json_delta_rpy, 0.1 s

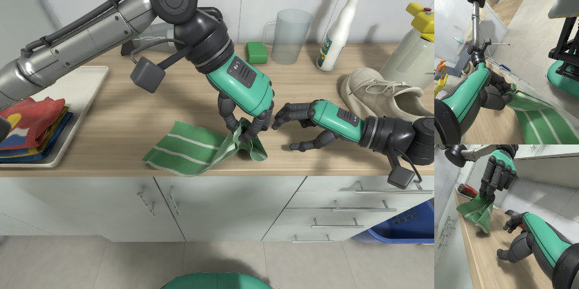R 426 -154 939, 24 59 -77, 48 62 62, 49, tips 15 15 124, 23 79 125, 6 79 125, -10 40 66, -21 39 59. L 376 -42 1007, 12 0 -99, 38 92 5, 0, tips 15 -40 123, 23 -54 125, 5 -52 124, -10 -43 56, -22 -41 51. Base. Head 0 46. Camera 131 0 1292, 60 0 -80, 0 -100 0

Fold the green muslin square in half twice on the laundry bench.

{"right": {"position": {"x": -0.7, "y": -0.8, "z": 0.6}, "rotation": {"roll": 1.3, "pitch": 0.7, "yaw": -1.3}}, "left": {"position": {"x": 5.4, "y": 0.0, "z": 0.8}, "rotation": {"roll": -0.1, "pitch": 0.1, "yaw": 0.1}}}
